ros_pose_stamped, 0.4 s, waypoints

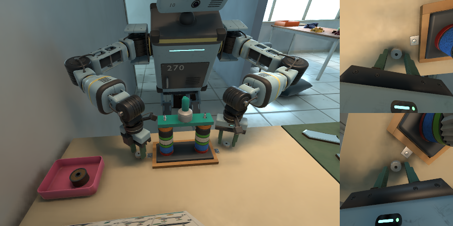R 542 -232 26, -1 -1 -100, 63 78 -1, 44. L 507 133 23, 1 0 -100, -36 -93 -1, 44. Base. Camera 996 -117 511, -83 3 -56, 5 100 -2
right_pose: {position: {x: 0.5417, y: -0.2324, z: 0.0260}, orientation: {x: -0.335, y: -0.942, z: 0.006, w: 0.002}}
right_gripper: {position: 0.0440}
left_pose: {position: {x: 0.5069, y: 0.1334, z: 0.0229}, orientation: {x: -0.983, y: 0.182, z: -0.002, w: 0.003}}
left_gripper: {position: 0.0441}
base: {forward: 0.0000, left: 0.0000, turn_left: 0.000}

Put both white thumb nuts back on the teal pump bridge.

right_pose: {position: {x: 0.5413, y: -0.2327, z: 0.0227}, orientation: {x: -0.335, y: -0.942, z: 0.006, w: 0.001}}
right_gripper: {position: 0.0180}
left_pose: {position: {x: 0.5071, y: 0.1334, z: 0.0200}, orientation: {x: -0.983, y: 0.182, z: -0.003, w: 0.003}}
left_gripper: {position: 0.0181}
